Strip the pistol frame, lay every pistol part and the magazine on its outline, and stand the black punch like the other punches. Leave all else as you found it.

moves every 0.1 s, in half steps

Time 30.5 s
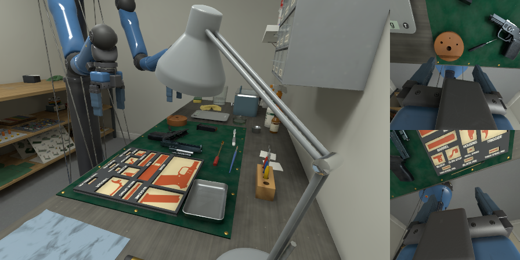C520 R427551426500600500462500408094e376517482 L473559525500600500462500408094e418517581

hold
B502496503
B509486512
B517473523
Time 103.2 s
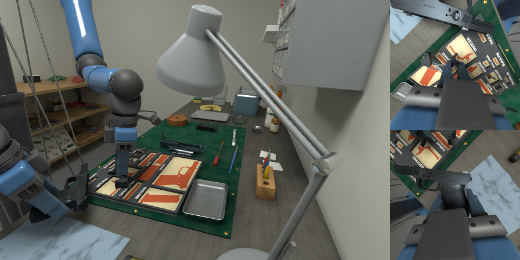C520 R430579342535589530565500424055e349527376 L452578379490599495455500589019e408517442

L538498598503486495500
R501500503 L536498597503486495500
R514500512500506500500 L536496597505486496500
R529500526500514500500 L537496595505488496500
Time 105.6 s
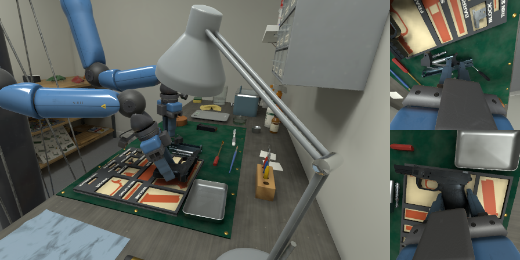C520 R484585389546589503505501400055e379524375 L476576442500600500430500571019e401525469

R498508499498500499500
R496516498497500501500
R496518498
R498514499500500500510
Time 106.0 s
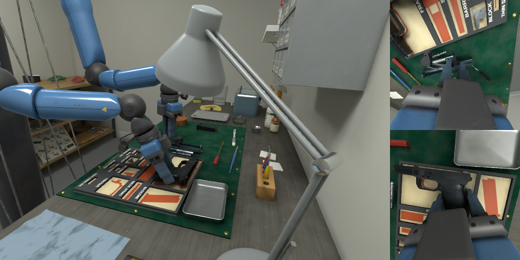C520 R484589389545589502505500400055e379524375 L476576442500600500430500571019e401525469

R498508499500500500509
hold
hold
hold
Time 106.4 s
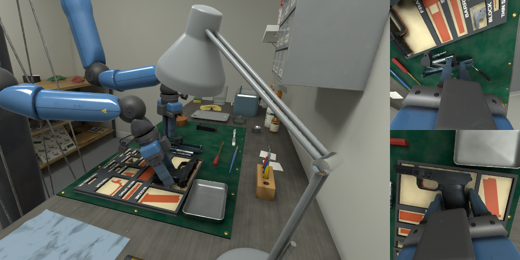C520 R484589389545589502505500400064e379524375 L476576442500600500430500571019e401525469

hold
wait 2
R500484500
R499464502
R501454512503494495500
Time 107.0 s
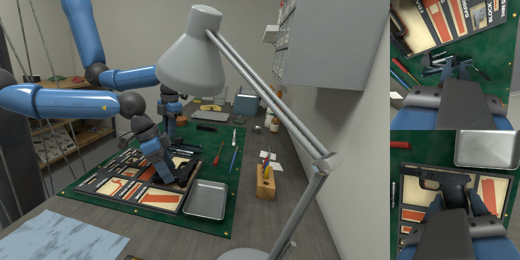C520 R484586389545589502505500400064e379524375 L476576442500600500430500571019e401525469

R502452526504484488500
R502452553508470480500
R505454579512458472466
R505462595514452469500
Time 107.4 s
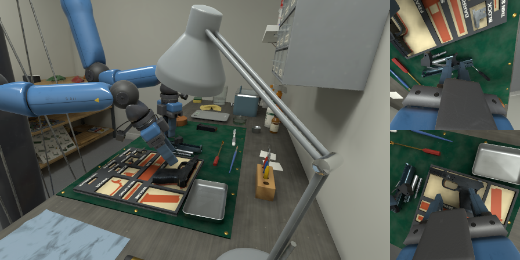C520 R485575400556581518527503404064e373526375 L476576442500600500430500571019e401525469

R503470605515452467500
R502480602515452467500
R500488592514454469500
R501490568511462474500
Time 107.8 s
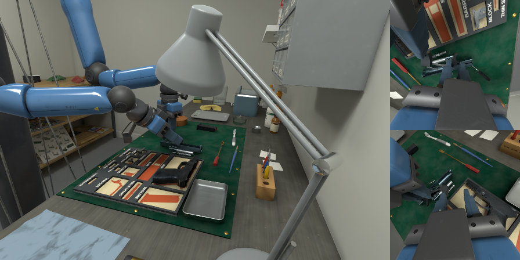C520 R485570422561563548560502420035e371526376 L476576442500600500430500571019e401525469

R501494543509474482500
R499498520505486491500
hold
R500498500
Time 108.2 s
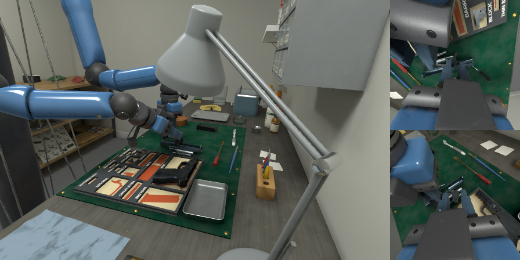C520 R485570428560556557570499428030e373526376 L476576442500600500430500571019e401525469

hold
hold
hold
R507508508502500501500
R514516516502498501500
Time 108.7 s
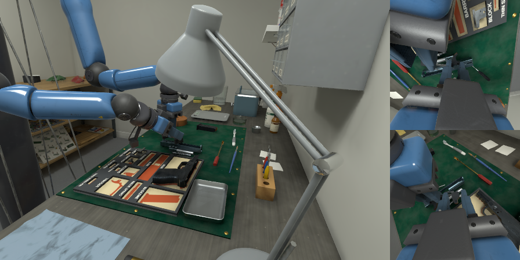C520 R486571429559556558570500429030e374525376 L476576442500600500430500571019e401525469

R516516517
R512512513
R505506507
hold
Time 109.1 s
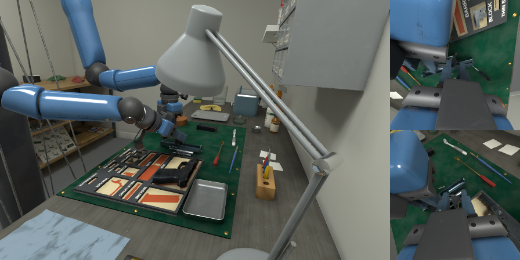C520 R488573432559556558570500429030e378524378 L476576442500600500430500571019e401525469

hold
R500498500500500500470
hold
R500500500
